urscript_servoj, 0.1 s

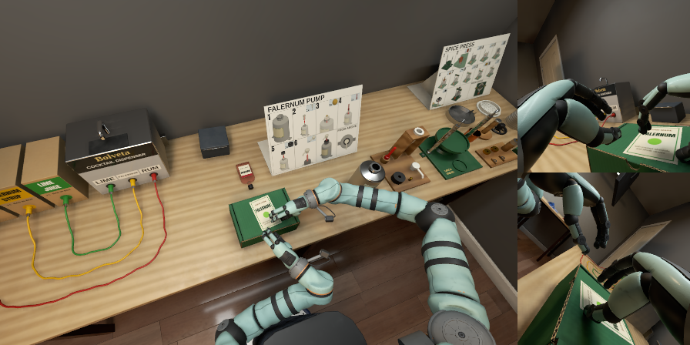R joints 69 55 -78 90 -26 43 73, 480 -44 988, 2 59 -81, 1 81 59, 37, tips 13 15 104, 18 65 106, 4 65 105. L joints 36 2 -64 107 -11 -144 156, 429 2 1026, 85 7 -51, -34 -68 -65, 22, tips 13 -22 105, 18 -57 105, 3 -56 105. Torso joints 290. Base. Camera 233 150 1797, 47 -20 -86, -32 -95 5
servoj([1.2033, 0.9531, -1.3588, 1.5683, -0.4515, 0.7443, 1.2685]) # right
rq_move(137) # right
set_thumb([0.013, 0.015, 0.104]) # right
set_index([0.018, 0.065, 0.106]) # right
set_middle([0.004, 0.065, 0.105]) # right
servoj([0.6229, 0.0280, -1.1126, 1.8690, -0.1845, -2.5177, 2.7143]) # left
rq_move(185) # left
set_thumb([0.013, -0.022, 0.105]) # left
set_index([0.018, -0.057, 0.105]) # left
set_middle([0.003, -0.056, 0.105]) # left
set_torso([0.290])
set_base([0.000, 0.000, 0.0000])

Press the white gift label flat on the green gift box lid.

servoj([1.2065, 0.9420, -1.3606, 1.5653, -0.4504, 0.7343, 1.2741]) # right
rq_move(133) # right
set_thumb([0.013, 0.014, 0.105]) # right
rq_move(183) # left
set_thumb([0.013, -0.021, 0.104]) # left
set_base([0.000, 0.000, 0.0001])
